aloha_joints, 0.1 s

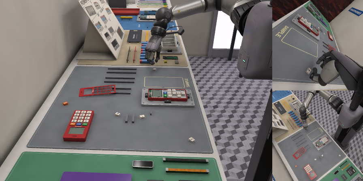R joints 154 88 18 121 110 52 141, 398 -221 34, -1 0 -100, 48 87 0, 7, tips 14 26 91, 15 54 92, 5 37 62, -8 34 55. Torso joints 726. Base. Camera 418 764 473, 5 -86 -50, -100 -6 -1
[2.688, 1.536, 0.314, 2.106, 1.922, 0.901, 2.469, 0.08, 0.014, 0.026, 0.091, 0.015, 0.054, 0.092, 0.005, 0.037, 0.062, -0.008, 0.034, 0.055, 0.726, 0.000, 0.000, 0.000]

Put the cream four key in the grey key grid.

[2.676, 1.561, 0.296, 2.092, 1.890, 0.883, 2.457, 0.08, 0.014, 0.026, 0.091, 0.015, 0.054, 0.092, 0.005, 0.037, 0.062, -0.008, 0.034, 0.054, 0.726, 0.000, 0.000, 0.000]
